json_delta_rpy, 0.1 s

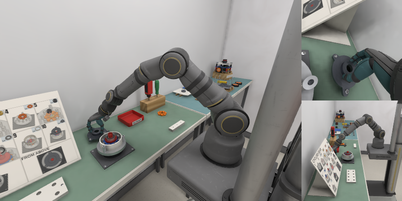R 554 285 35, 4 3 -100, 80 59 5, 41, tips 12 13 104, 17 66 105, 3 66 105. Base. Camera -71 489 453, 67 -63 -39, -68 -73 -1

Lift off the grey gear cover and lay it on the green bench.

{"arm": {"position": {"x": 0.1, "y": -0.1, "z": -3.2}, "grip": 0.32}}
